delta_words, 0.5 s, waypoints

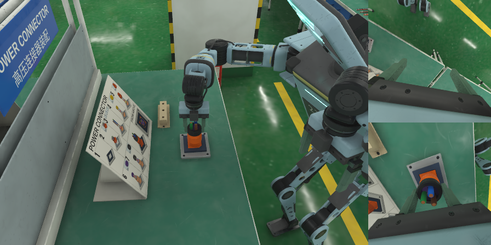R 14 795 864, 0 100 0, 100 0 -4, 57. L 293 524 432, 0 100 0, 38 0 -92, 110. Base. Camera 898, -2 66 75, 100 3 0

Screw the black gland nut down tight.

R near 1 ccw 58 open 15 L right 0 B500500500
